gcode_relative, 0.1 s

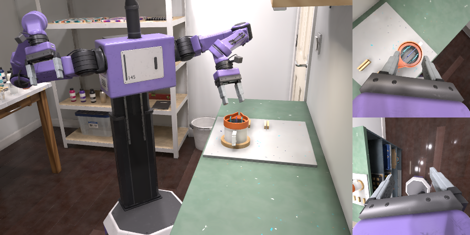R 241 -421 313, 43 -3 -90, -50 -84 -21, 94. L 518 210 184, 55 -8 -83, -13 -99 1, 60. Base. Camera 1441 -513 584, -83 42 -37, 47 88 -4

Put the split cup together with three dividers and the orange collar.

T2 G91 G1 X-11.6 Y1.4 Z7.2
